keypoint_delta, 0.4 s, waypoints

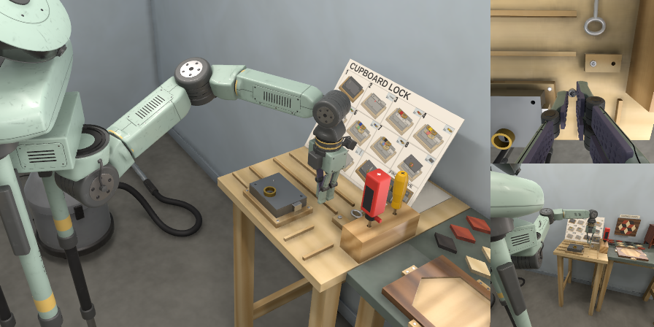R 201 843 1057, 1 100 1, 53 0 -85, 10. Base. Camera 932, 0 58 82, 100 0 0

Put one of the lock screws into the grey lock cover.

R448506537501501493496501501 B500500500
